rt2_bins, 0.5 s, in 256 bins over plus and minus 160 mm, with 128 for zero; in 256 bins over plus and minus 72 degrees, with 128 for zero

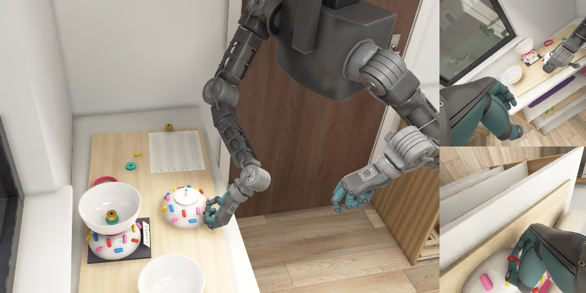R 487 36 42, 41 -79 -46, 56 62 -56, 1, tips 17 34 106, 18 57 108, 6 44 70, -10 41 62. L 310 425 313, 0 0 -100, -91 42 0, 40, tips 15 -19 125, 23 -74 125, 6 -74 125, -10 -40 66. Base. Camera 1119 884 1183, -49 -60 -63, -80 60 4

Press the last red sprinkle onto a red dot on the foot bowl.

0 129 126 126 128 128 128 254 128 128 128 128 128 128 128 128 127 128 128 128 128 128 128 128 128 128 149 128 128 128 128 128 128 128 128 128 128 128 128 128 128 128
